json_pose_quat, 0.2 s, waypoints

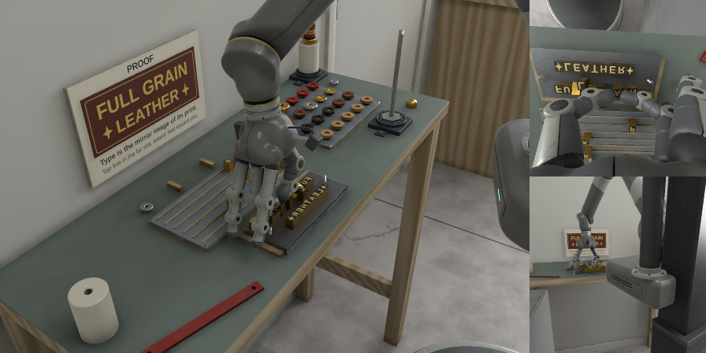R 526 88 41, -14 5 -99, 34 94 0, 7, tips 0 -16 158, 30 107 171, 0 14 160, -30 97 175. Base. Camera 333 833 631, 23 -79 -57, -97 -26 -3
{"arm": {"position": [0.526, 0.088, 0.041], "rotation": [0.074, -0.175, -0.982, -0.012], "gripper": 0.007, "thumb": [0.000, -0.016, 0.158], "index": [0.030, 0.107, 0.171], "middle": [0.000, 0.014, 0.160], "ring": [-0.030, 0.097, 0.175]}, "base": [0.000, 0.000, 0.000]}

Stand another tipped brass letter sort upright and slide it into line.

{"arm": {"position": [0.526, 0.089, 0.041], "rotation": [0.075, -0.174, -0.982, -0.011], "gripper": 0.000, "thumb": [0.000, -0.013, 0.156], "middle": [0.000, 0.009, 0.157], "ring": [-0.030, 0.094, 0.176]}}
